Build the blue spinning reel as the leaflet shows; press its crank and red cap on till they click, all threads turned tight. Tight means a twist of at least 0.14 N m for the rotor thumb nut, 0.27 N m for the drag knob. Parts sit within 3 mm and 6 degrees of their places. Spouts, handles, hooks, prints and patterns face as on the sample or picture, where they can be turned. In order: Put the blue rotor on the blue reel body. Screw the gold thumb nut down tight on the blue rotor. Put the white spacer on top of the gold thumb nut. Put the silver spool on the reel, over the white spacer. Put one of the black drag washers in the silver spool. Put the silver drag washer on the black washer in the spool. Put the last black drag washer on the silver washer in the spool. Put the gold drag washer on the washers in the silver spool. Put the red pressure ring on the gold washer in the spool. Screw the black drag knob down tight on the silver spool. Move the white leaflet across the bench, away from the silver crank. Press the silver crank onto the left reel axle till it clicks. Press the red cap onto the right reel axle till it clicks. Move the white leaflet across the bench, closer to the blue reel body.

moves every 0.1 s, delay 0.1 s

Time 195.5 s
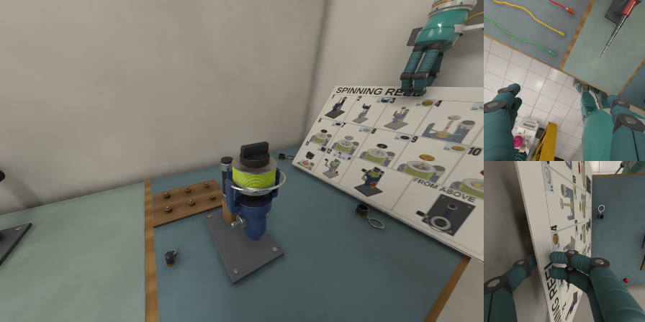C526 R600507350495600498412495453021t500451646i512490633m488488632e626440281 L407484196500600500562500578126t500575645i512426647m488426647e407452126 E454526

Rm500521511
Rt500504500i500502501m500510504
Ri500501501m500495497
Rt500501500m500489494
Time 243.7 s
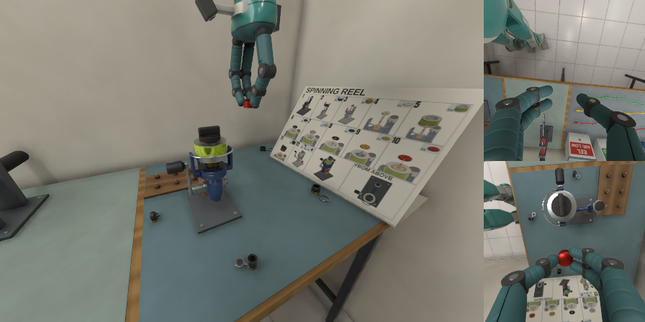C526 R503507327500600500455500589014t500483645i512515646m488515646e578448328 L407486197500600501414500448036t500527645i512475646m488474647e414438123 E455526

hold
hold
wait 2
R501493509500500501500
R502487518499500503500t500513495m500491497
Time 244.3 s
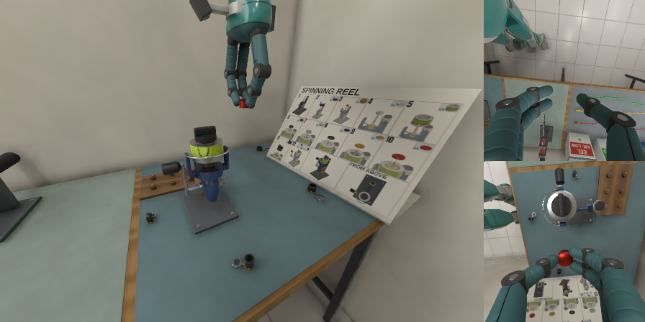C526 R502507328499600500454500589014t500483645i512515646m488515646e577448328 L407486196500600501415500447036t500527645i512475646m488474647e415438122 E454526

R501490522496500508500
R500498522494500512500
R500505516493500515500
R498509509492500516500
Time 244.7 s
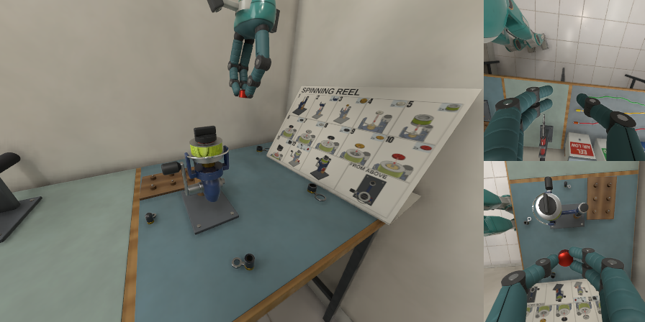C526 R502504337486599493454499589014t500483645i512515646m488515646e583449327 L407486196500600501415500447036t500527645i512475646m488474647e415438122 E454526

R497512505492500516500
R497514503492500516500
R497516501492500516500
R496517499492500516500
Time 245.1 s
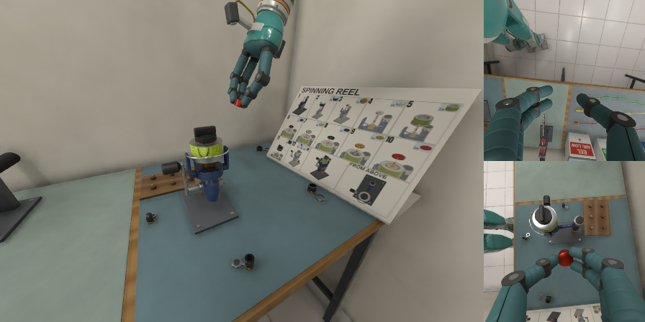C526 R500509338462591482454499589014t500483645i512515646m488515646e591451324 L407486196500600501415500447036t500527645i512475646m488474647e415438122 E454526

R496517499492500516500
R496517499492500516500
R497517499492500516500
R497517499492500516500
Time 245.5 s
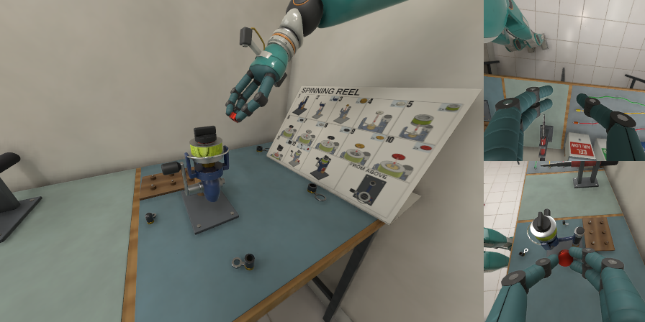C526 R498517337442576471455499589014t500484645i512515646m488515646e596454322 L407486196500600501415500447036t500527645i512475646m488474647e415438122 E454526

R496518499492500516500
R495518499492500515500
R495515499494499513500e500523504
R497512499495499511500e503528502
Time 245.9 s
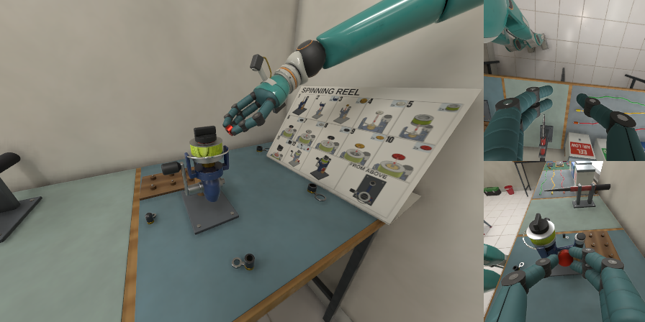C526 R496524337426557463455499589014t500484645i512515646m488515646e597459322 L407486196500600501415500447036t500527645i512475646m488474647e415438122 E454526

R498510499495500509500e505533500
R497511499495500511500e507542497
R497517498493500514500e505552495
R497518499492500516500e503555492
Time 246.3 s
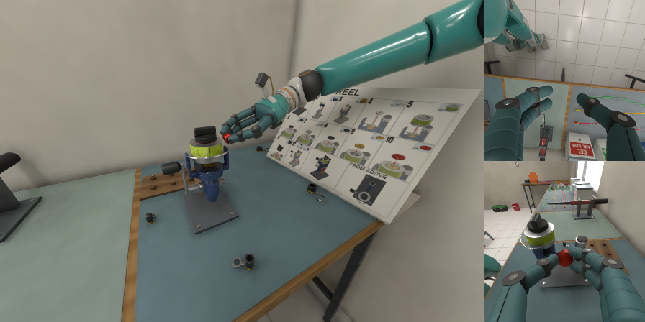C526 R494529336418540459455499589014t500484645i512515646m488515646e599475322 L408486196500600501415500447036t500527645i512475646m488474647e415438122 E454526

R496519499492500516500e498556490
R497521497492500516500e495555487
R498521495492500516500e492553484
R505526488493500513500e496550478
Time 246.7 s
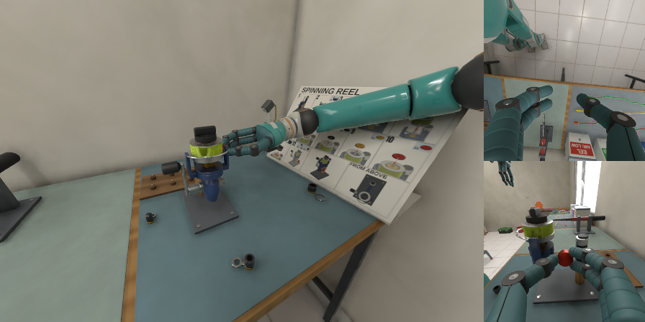C526 R493537335412514455455499589014t500484645i512515646m488515646e599499318 L407486196500600501415500447036t500527645i512475646m488474647e415438122 E454526

R513530479495500509500e504546470
R514525477497500505500e507535471
R501499501500500501500
hold
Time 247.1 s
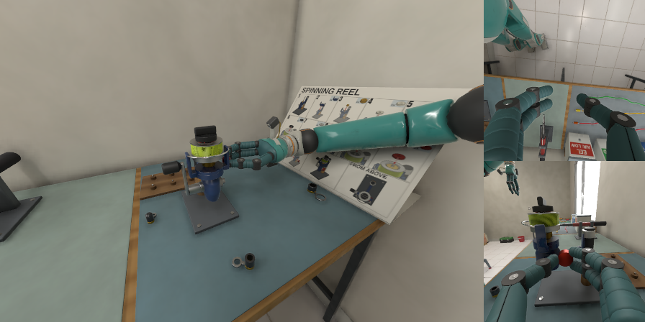C526 R494541332411504455455499589014t500484645i512515646m488515646e598511313 L407486196500600501415500447036t500527645i512475646m488474647e415438122 E454526

hold
hold
hold
R501504498
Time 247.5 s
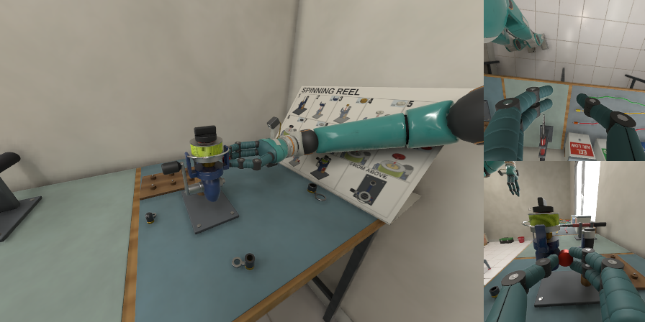C526 R494541332411504455455499589014t500484645i512515646m488515646e598511313 L407486196500600501415500447036t500527645i512475646m488474647e415438122 E454526

R502508495e500509494
R503511494499500501500e500514491
R505513495498500501500e500514491
R506514495498500501500e500513491
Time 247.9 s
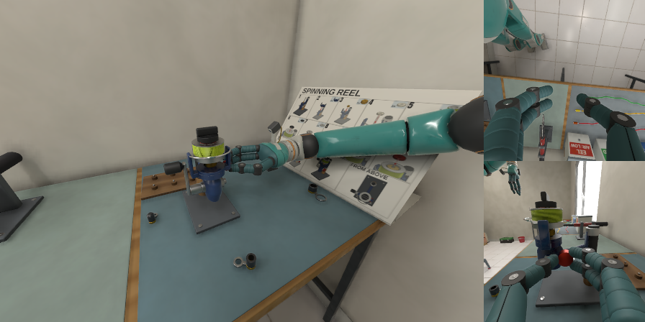C526 R495544331411503455455498589014t500484645i512515646m488515646e598514311 L407487196500600501415501447036t500527645i512475646m488474647e416438123 E454526

R507513494498500501500e501512491
R508512493e503510490
R509511492e505509490
R509509492e506508489
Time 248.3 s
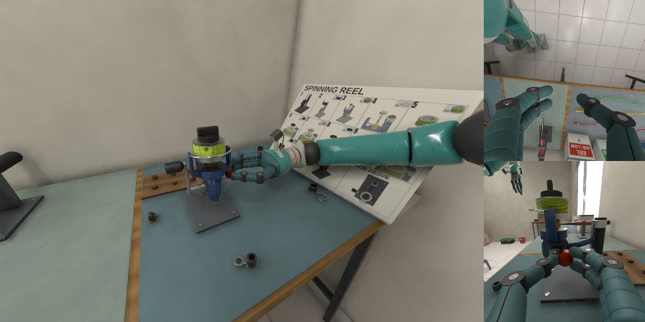C526 R496547328411502454454498589014t500484645i512515646m488515646e599519308 L407487196500600501415501447036t500527645i512475646m488474647e416438123 E454526

R509509493e506508490
R508506497
R507506500
R506504502498501501500
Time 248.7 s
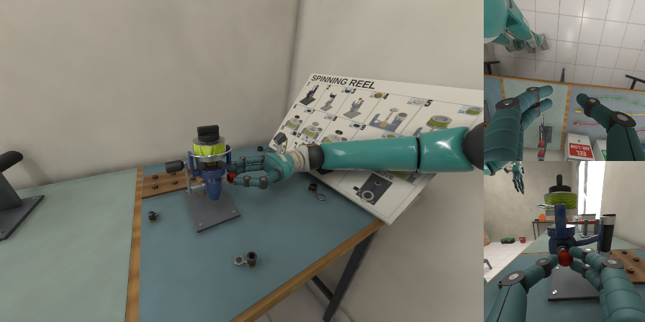C526 R497548325411502454454499589014t500484645i512515646m488515646e601521305 L407487196501600501415501447036t500527645i512475646m488474647e416438123 E454526

hold
hold
hold
hold
R504506503498500500500 B500501499
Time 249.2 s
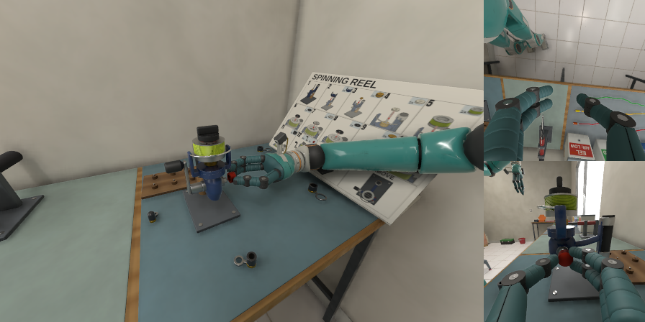C526 R497548325411501455455499589014t500484645i512515646m488515646e601521305 L407487196500600501415501447036t500527645i512475646m488474647e416438123 E454526

R502506505498499500500 B499503495
R499505506499498500500 B498506491
R497505506499498500500 B498508487
R495504507499497500500 B497510484
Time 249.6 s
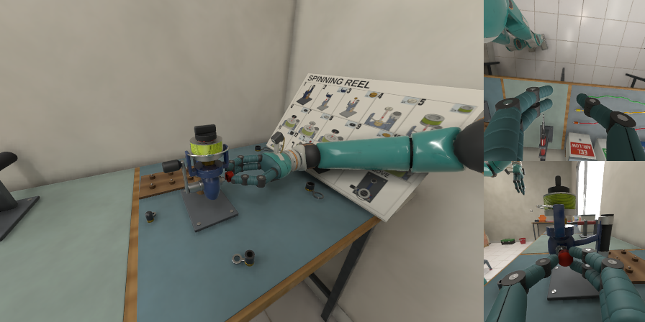C526 R496548327412501453453499588014t500484645i512515646m488515646e598521307 L407486196500600501415501447036t500527645i512475646m488474647e416438123 E454526

R493503509499496500500 B496512482
R492501510499496500500 B496513481
R490501508500496500500 B497514480
R488500508500496500500 B497514480
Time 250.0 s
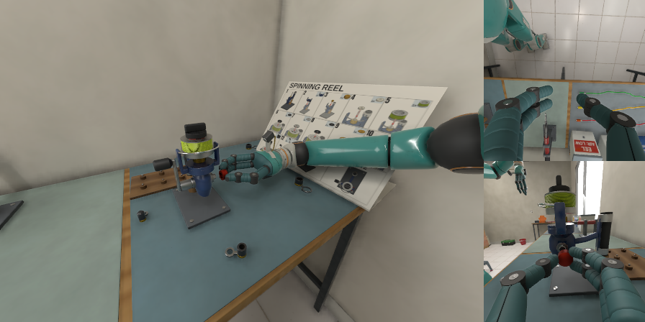C526 R491549330415500448448500585014t500484645i512515646m488515646e590522310 L408485196500600501415500447036t500527645i512475646m488474647e415438122 E454526

R488501508500497499500 B497513481
R490501507500497499500 B497511483
R492501506500497500500 B497509485
R494502504500498500500 B498507488
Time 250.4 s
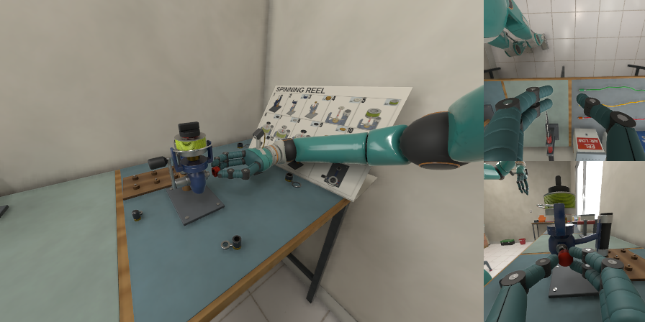C526 R487549333418501443443500582014t500484645i512515646m488515646e582522314 L408485196500600501415500447036t500527645i512475646m488474647e415438122 E454526

R496502503500498500500 B499505492
R497501502 B499503496
hold
hold
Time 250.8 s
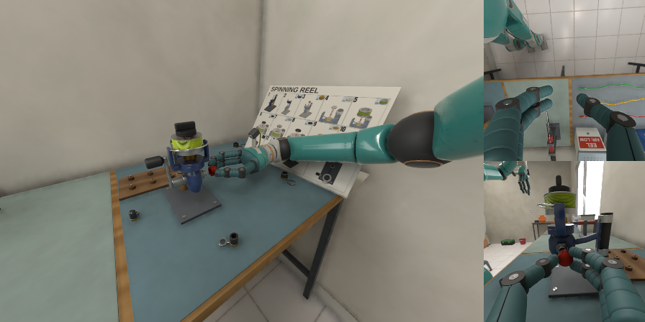C526 R485549334419501441441499581014t500484645i512515646m488515646e577522314 L408486196500600501415500447036t500527645i512475646m488474647e415438122 E454526

R501501500
hold
hold
hold
hold
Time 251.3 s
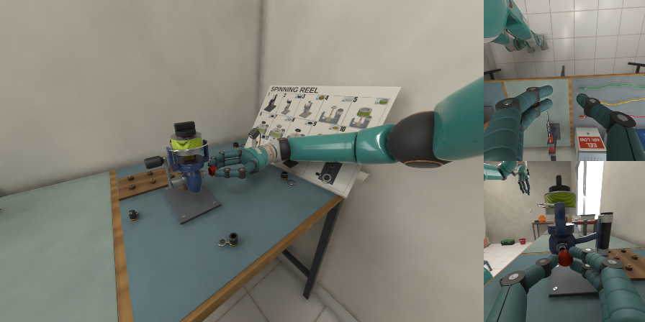C526 R485549334419501441441499581014t500484645i512515646m488515646e577522314 L408486196500600501415500447036t500527645i512475646m488474647e415438122 E454526

R499498497500501500500 L500500500
R497497493500502500500e508505494
R496497493e506506492
R496499494500501500500e502506494
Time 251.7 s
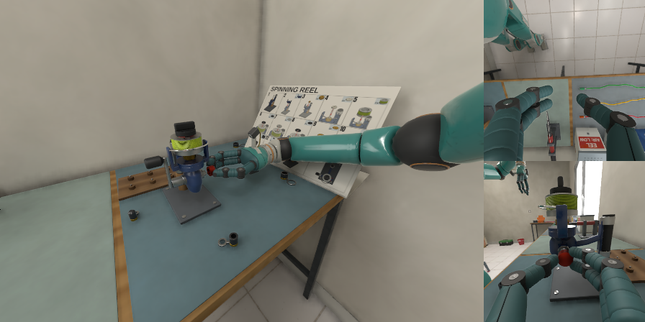C526 R484548332418501443443499582014t500484645i512515646m488515646e579523313 L408485196500600501415500447036t500527645i512475646m488474647e415438122 E454526

Re501503497
hold
hold
hold
hold
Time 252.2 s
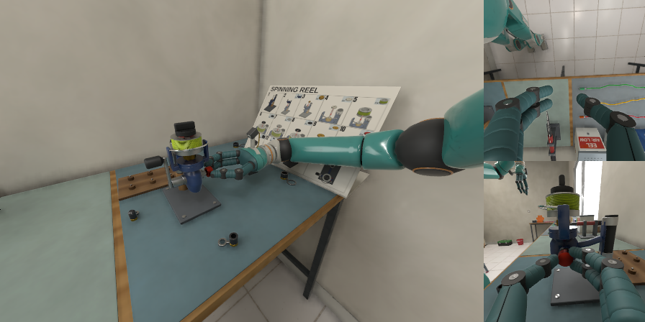C526 R483548331418501443443499582014t500484645i512515646m488515646e580524312 L408485196500600501415500447036t500527645i512475646m488474647e415438122 E454526

R500500500
R500499500
hold
R500499500
hold
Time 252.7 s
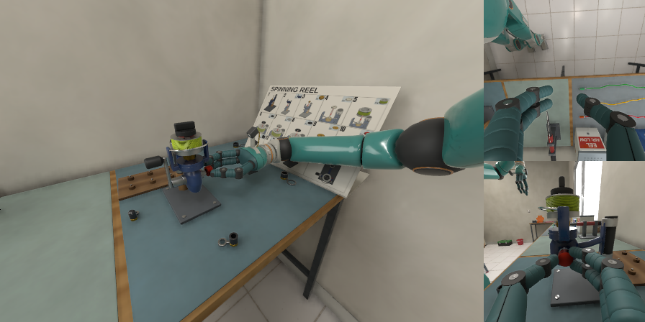C526 R483547331418501443443499582014t500484645i512515646m488515646e580524312 L408485196500600501415500447036t500527645i512475646m488474647e415438122 E454526

hold
hold
R498502499
R497502497e497506496
R495501496e496508494
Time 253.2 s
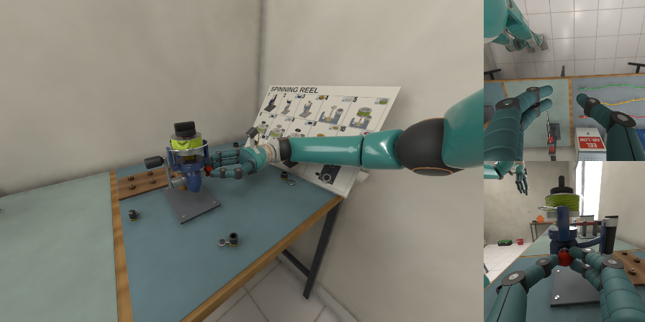C526 R483547331418501443443499582014t500484645i512515646m488515646e580524312 L408486196500600501415500447036t500527645i512475646m488474647e415438122 E454526

R495501496e497506495
hold
hold
hold
Rt500510496i500493497m500493497
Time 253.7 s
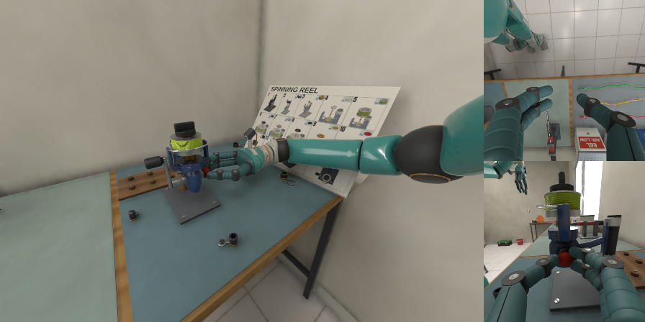C526 R482548330418501443443499582015t500483645i512516646m488516646e578527310 L407486196500600501415500447036t500527645i512475646m488474647e415438122 E454526

R500500500t500503499i500498499m500498499
Rt500499500i500501500m500501500
R501500501t500498500i500502500m500502500
R506500505t500497500i500503500m500503500
R510500510t500496500i500504500m500504500
R504500515t500495500i500505500m500505500
R494500517
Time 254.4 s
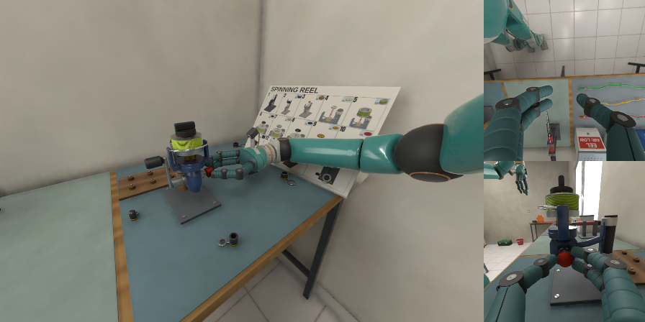C526 R484548332418500443443499582022t500480645i512519646m488519646e579526310 L408486196500600501415500447036t500527645i512475646m488474647e415438122 E454526

R489500510
R489500502t500499501
R491500498
R493500496i500501500
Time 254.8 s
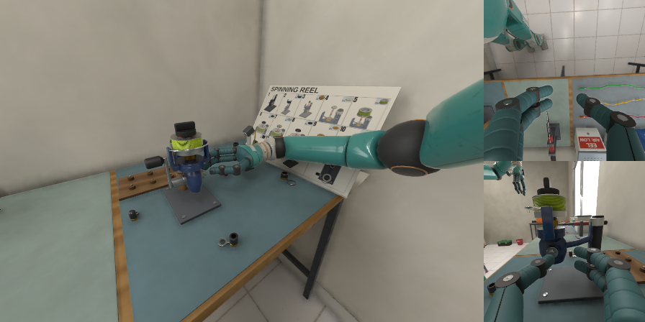C526 R481548336418500443443499582029t500476645i512522646m488523646e572525313 L407486196500600501415500447036t500527645i512475646m488474647e415438122 E454526

R493500494
R492500494
R492500494
R492500495t500498501
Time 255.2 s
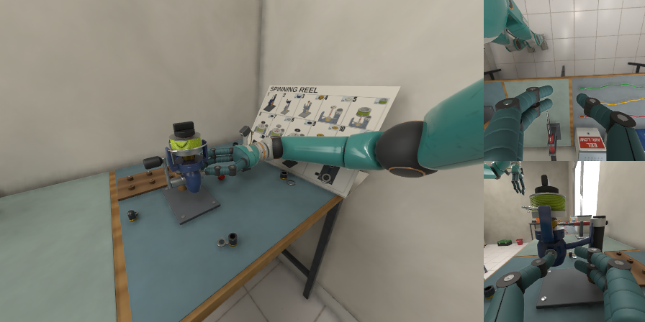C526 R479548335418501443443499582029t500477645i512523646m488523646e571526313 L408485196500600501415500447036t500527645i512475646m488474647e414438122 E454526

hold
hold
R489500493t500497501
R486500490
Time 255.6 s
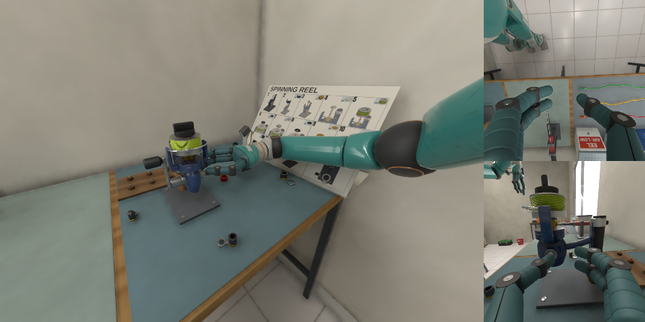C526 R479548335418501443443499582029t500477645i512523646m488523646e571526313 L408485196500600501415500447036t500527645i512475646m488474647e414438122 E454526

R483500488t500497502
R481500487t500496503
R480500487t500495504
hold
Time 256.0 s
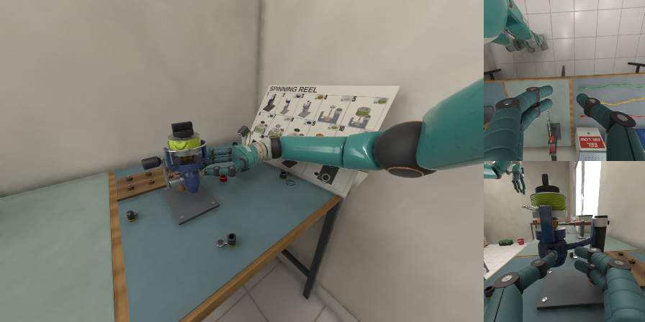C526 R478548334418501442442500582028t500478643i512523646m488523646e570526312 L408485196499600500415500447036t500527645i512475646m488474647e414438122 E454526

Rt500494505
Rt500493505
R497500498500500500500t500490506i500502501m500502501
hold
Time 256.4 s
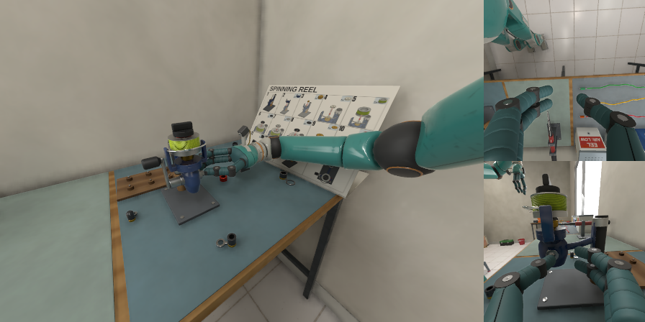C526 R478548334419501442442500581027t500478643i512523646m488523646e570526312 L408485196499600500415500447036t500527645i512475646m488474647e414438122 E454526

Rt500489504m500502500
Ri500501500
hold
R494500494t500490501
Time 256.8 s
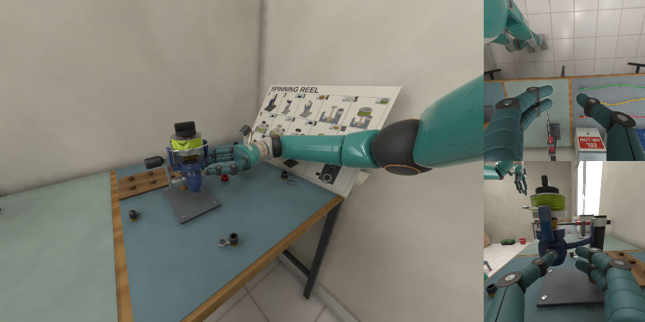C526 R479548335419501441441500581032t500475647i512525647m488524646e570525313 L408485196500600501415500447036t500527645i512475646m488474647e414438122 E454526

R498500497500502500500
R503500500500504500500
R505500502t500497500
R504500503500502501500t500503499
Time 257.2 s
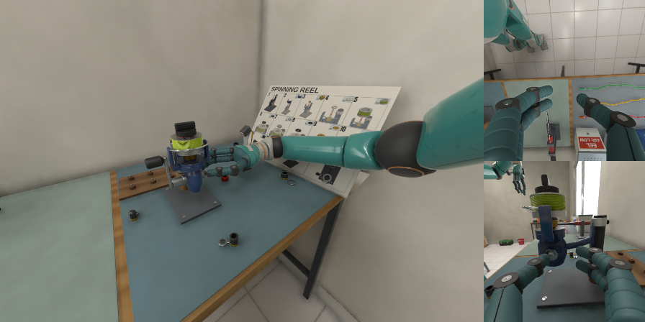C526 R480548335418501443443500582041t500467648i512525647m488525646e572526313 L407486196500600501415500447036t500527645i512475646m488474647e415438122 E454526

Rt500506498
Rt500506498
hold
hold
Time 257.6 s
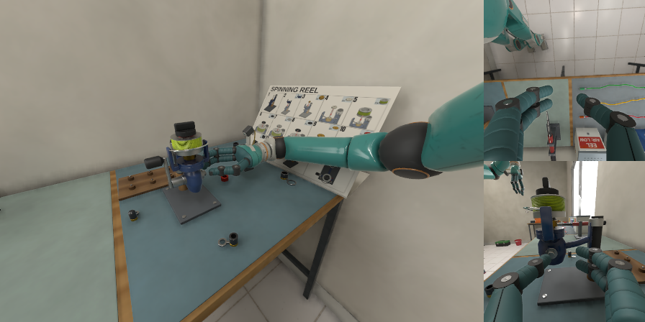C526 R481548336417500445445499583036t500472646i512525647m488525646e573526312 L407486196500600501415500447036t500527645i512475646m488474647e415438122 E454526

hold
hold
hold
R501500500
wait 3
Lm500483500
Lm500480500
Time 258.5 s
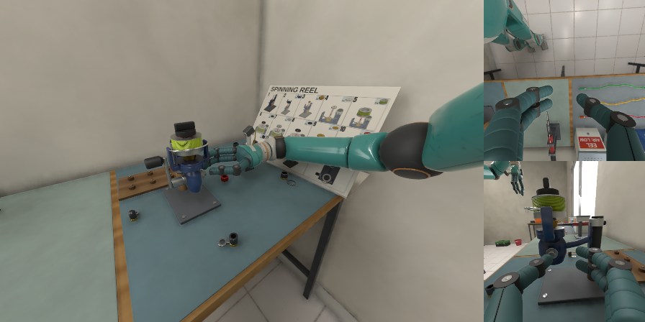C526 R481548336417500445445499583034t500473645i512525647m488525646e573526312 L407486196500600501415500447036t500527645i512475646m488474647e415438122 E454526

Lm500481499
Lm500490499
Lm500495500
hold
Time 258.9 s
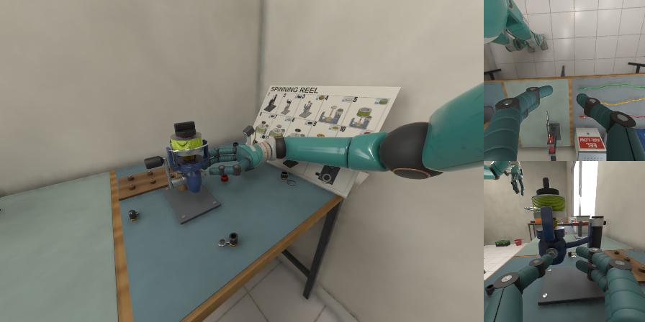C526 R481548336417500445445499583034t500473645i512525647m488525646e573526312 L407486196500600501415500447046t500527645i512475646m488454646e415438122 E454526

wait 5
L500499500
hold
hold
hold
R505500494 L504502512
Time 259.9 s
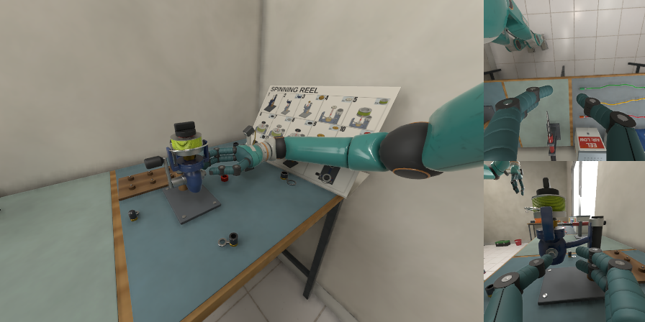C526 R481548336417500445445499583034t500473645i512525647m488525646e573526312 L408485196500600501415500447047t500527645i512475646m488452647e415438122 E454526

R510500487 L507504525
R513501485 L510507537
R513500484 L513509546
R513500483 L514510551
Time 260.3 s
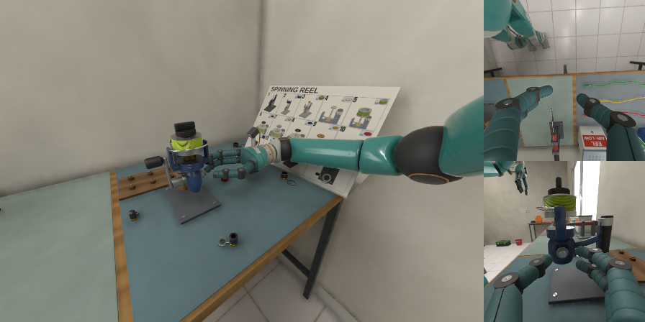C526 R484547332417500445445499583034t500473645i512525647m488525646e579527309 L410487206500600500415500447047t500527645i512475646m488452647e412432131 E454526

R512500482 L514509553e493476555
R511499481 L514510552e497479556
R510499479500499500500e519498492 L515510552501500499500
R508500477 L515510552
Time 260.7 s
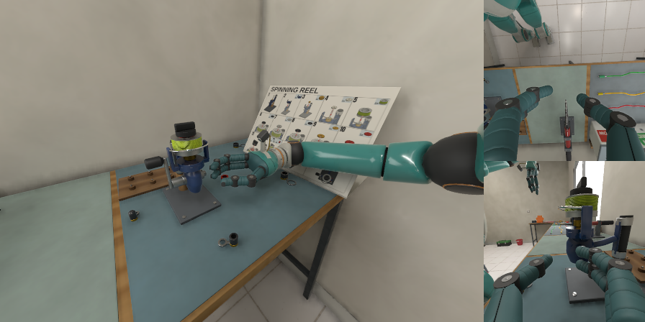C526 R490547324417500445445499583034t500473645i512525647m488525646e589528304 L416491229499600500415499447047t500527645i512475646m488452647e408422155 E454526

R505497476499499500500 L514509552
R503498474499498500500 L514510552
R502498474 L514510552
R502498477500498500500 L514509552
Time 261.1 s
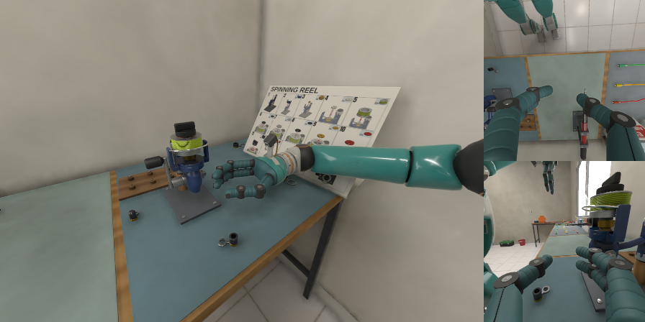C526 R492546313418500443443500582034t500473645i512525647m488525646e596528300 L423496252500600500415500447047t500527645i512475646m488452647e409420181 E454526

R502498480 L514510552500500500500
R500499489 L514510552
L514510551
R500500500 L514509550
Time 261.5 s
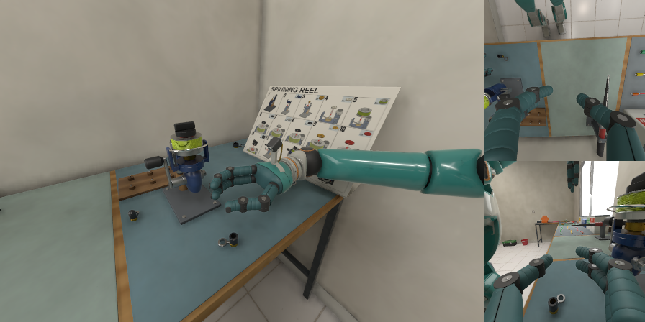C526 R493546305419500442442500581034t500473645i512525647m488525646e599529296 L429500275500600499415500447047t500527645i512475646m488452647e415424204 E454526

L513509547
L510507538
L507505526
L503503514
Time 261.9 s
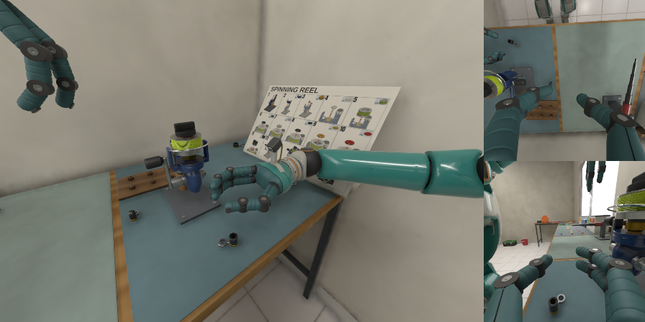C526 R493546304419500442442500581034t500473645i512525647m488525646e599529296 L434504295500600499415500447047t500527645i512475646m488452647e425432223 E454526

hold
hold
hold
hold
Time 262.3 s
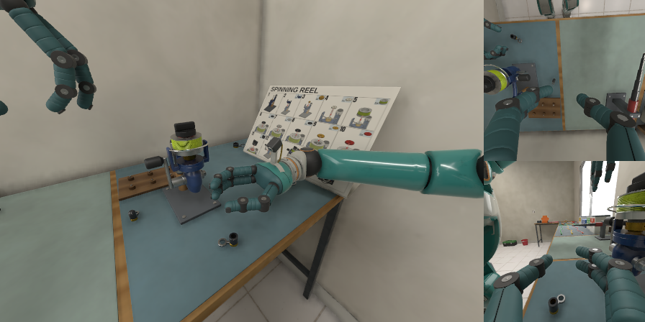C526 R493546304419500442442500581034t500473645i512525647m488525646e599529296 L435505299500600500415500447047t500527645i512475646m488452647e427434226 E454526

R499500499 B500500499
B501500497
R498500498500499500500 B501499496
R497500498 B502499495
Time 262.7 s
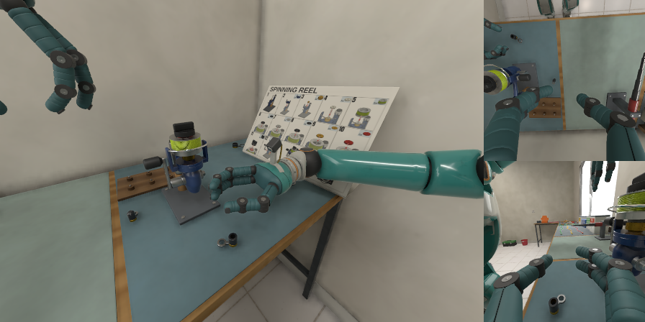C526 R492546304419500442442500581034t500473645i512525647m488525646e599529296 L435505299500600500415500447047t500527645i512475646m488452647e427434226 E454526

R497500497500498500500 B503500493
R496500496500498500500 B503500491
R495500495500498500500 B503500490
R495500495500498500500 B504500489
